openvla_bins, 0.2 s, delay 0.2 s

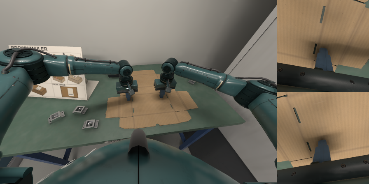R 145 23 581, -1 69 72, -99 9 -9, 0. L -60 39 566, 1 69 72, -99 11 -9, 0. Base. Head 0 46. Camera 447, 0 -70 -72

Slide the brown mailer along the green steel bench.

117 129 127 128 128 128 0 117 129 127 128 128 128 1 128 128 128 128 128
